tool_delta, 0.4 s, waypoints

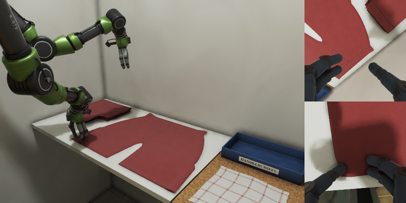R -375 570 1061, 0 100 0, 77 0 -63, 38, tips 0 -27 145, 12 28 146, -12 28 146. L -137 243 1234, 13 99 -1, 2 1 100, 46, tips 0 32 146, 12 -31 147, -12 -31 147. Base. Camera 588, 0 34 94, 100 1 0

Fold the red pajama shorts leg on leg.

R498504502500500500462t500519495i500483497m500483497 L499500499500500500499t500500501i500501499m500501499
